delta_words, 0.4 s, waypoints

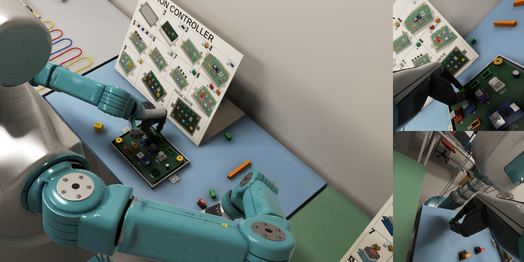R 36 1082 529, -2 100 0, -99 -2 -10, 1, tips 15 35 124, 16 57 125, 7 45 62. L -106 1081 864, -2 100 1, -75 -1 -66, 2, tips 14 -34 124, 16 -57 126, 6 -45 63. Base. Camera 1917, 1 78 63, 100 -1 0

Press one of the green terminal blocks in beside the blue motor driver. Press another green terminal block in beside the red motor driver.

R left 28 up 38 away 60 cw 24 close 1t501513496i502487495m500500500 L left 16 up 31 away 12 cw 2 open 6t500505500i499493500m500500502 B500500500
